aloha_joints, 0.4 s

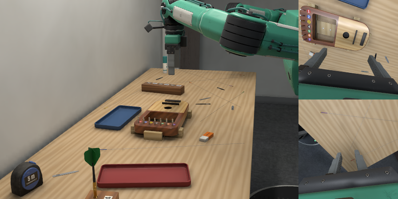R joints 115 86 -98 135 -76 100 -9, 362 -381 144, -1 0 -100, 86 -51 -1, 34. L joints 108 51 -93 105 104 -97 55, 556 257 190, 0 0 -100, 0 -100 0, 110. Torso joints 504. Base. Camera 340 1514 462, 23 -93 -29, -97 -23 -2
[1.884, 0.883, -1.624, 1.830, 1.813, -1.701, 0.959, 1.00, 2.008, 1.505, -1.715, 2.362, -1.335, 1.754, -0.161, 0.31, 0.504, 0.000, 0.000, 0.000]

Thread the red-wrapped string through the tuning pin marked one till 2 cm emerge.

[1.887, 0.881, -1.622, 1.827, 1.816, -1.706, 0.958, 1.00, 2.021, 1.681, -1.754, 2.374, -1.411, 1.789, 0.191, 0.31, 0.501, 0.000, 0.000, 0.000]
